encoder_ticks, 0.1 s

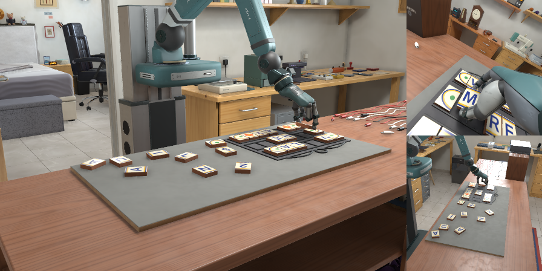R joints -18 42 116 -17 26, 569 195 59, 2 27 -96, 100 -4 0, 34, tips 16 11 124, 15 76 125, 7 45 63. Torso joints 690. Base. Camera 1416 -849 384, -78 57 -27, 59 81 -1
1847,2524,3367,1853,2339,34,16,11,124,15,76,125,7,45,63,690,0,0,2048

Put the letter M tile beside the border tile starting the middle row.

1833,2528,3371,1846,2340,19,17,32,121,17,55,121,7,45,63,690,0,0,2048
